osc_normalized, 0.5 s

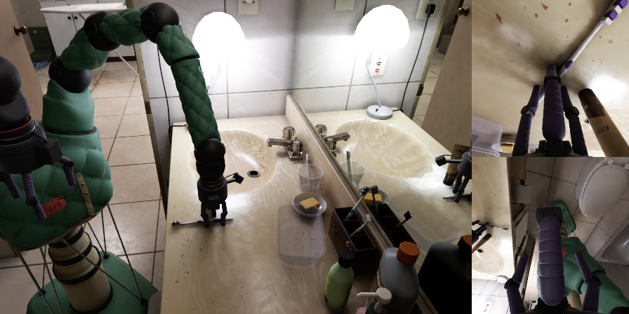R 433 -125 300, 0 0 -100, 0 -100 0, 102. L 530 242 12, 0 0 -100, -97 -25 0, 42. Camera 1029 -278 725, -51 65 -56, 79 61 -1

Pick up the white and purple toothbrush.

[0.000, 0.000, 0.000, 0.000, 0.000, 0.000, -1.00, 0.000, -0.001, -0.005, -0.009, 0.003, -0.003, 0.85]
